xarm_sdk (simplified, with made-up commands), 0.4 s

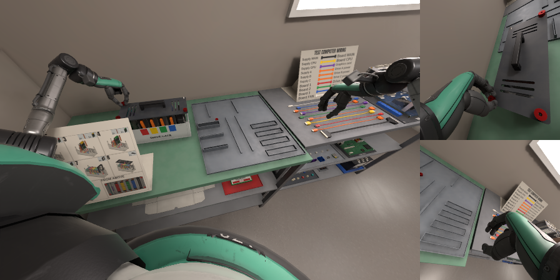R 609 -275 236, 0 -1 -100, 96 27 0, 28, tips 15 25 124, 24 68 125, 7 68 125, -10 40 66, -21 39 60. L 504 577 182, -1 2 -100, -93 37 1, 8, tips 17 -33 124, 24 -54 125, 6 -58 126, -9 -41 58, -21 -40 53. Base. Head 17 49. Camera 85 22 571, 61 19 -77, 28 -96 -1
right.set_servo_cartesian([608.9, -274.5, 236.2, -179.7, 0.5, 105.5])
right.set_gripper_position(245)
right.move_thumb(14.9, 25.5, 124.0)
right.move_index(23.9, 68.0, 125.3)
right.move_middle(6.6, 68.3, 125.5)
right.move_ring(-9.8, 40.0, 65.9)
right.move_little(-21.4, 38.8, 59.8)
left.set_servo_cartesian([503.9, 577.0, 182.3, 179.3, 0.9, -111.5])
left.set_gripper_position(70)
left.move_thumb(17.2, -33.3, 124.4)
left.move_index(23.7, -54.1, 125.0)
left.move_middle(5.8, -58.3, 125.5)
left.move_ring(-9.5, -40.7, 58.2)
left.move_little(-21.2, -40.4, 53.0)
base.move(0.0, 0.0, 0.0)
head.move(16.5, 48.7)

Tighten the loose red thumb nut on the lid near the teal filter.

right.set_servo_cartesian([609.3, -274.5, 235.9, -179.7, 0.5, 105.5])
right.move_thumb(15.1, 25.0, 124.0)
right.move_index(23.8, 67.4, 125.2)
right.move_middle(6.6, 68.1, 125.5)
right.move_ring(-9.9, 40.0, 65.7)
right.move_little(-21.0, 39.3, 59.4)
left.set_servo_cartesian([504.6, 577.6, 182.8, 179.7, 0.5, -129.0])
left.set_gripper_position(0)
left.move_thumb(13.1, -46.7, 120.0)
left.move_index(22.4, -49.7, 123.7)
left.move_middle(5.6, -51.9, 122.6)
left.move_ring(-10.0, -41.6, 56.5)
left.move_little(-21.2, -41.3, 51.3)
base.move(0.1, 0.1, 0.0)
head.move(16.5, 48.5)
